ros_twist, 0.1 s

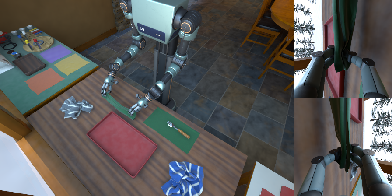R 520 -145 839, 81 26 -53, 54 0 84, 1, tips 0 -8 144, 12 10 146, -12 10 146. L 523 134 838, 80 -30 -52, -54 1 -84, 0, tips 0 8 144, 12 -9 146, -12 -8 145. Base. Camera 897 564 1724, -49 -38 -78, -61 79 0

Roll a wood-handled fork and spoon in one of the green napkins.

right_twist: {linear: {x: 0.007, y: -0.007, z: 0.012}, angular: {x: 0.08, y: -0.35, z: 0.18}}
right_gripper: {position: 0.000}
right_thumb: {thumb_x: 0.000, thumb_y: 0.000, thumb_z: 0.000}
right_index: {index_x: 0.000, index_y: 0.000, index_z: 0.000}
right_middle: {middle_x: 0.000, middle_y: 0.000, middle_z: 0.000}
left_twist: {linear: {x: 0.006, y: 0.000, z: 0.016}, angular: {x: -0.08, y: -0.35, z: -0.10}}
left_gripper: {position: 0.000}
left_thumb: {thumb_x: 0.000, thumb_y: 0.000, thumb_z: 0.000}
left_index: {index_x: 0.000, index_y: 0.000, index_z: 0.000}
left_middle: {middle_x: 0.000, middle_y: 0.000, middle_z: 0.000}
cmd_vel: {linear: {x: 0.000, y: 0.000}, angular: {z: 0.00}}
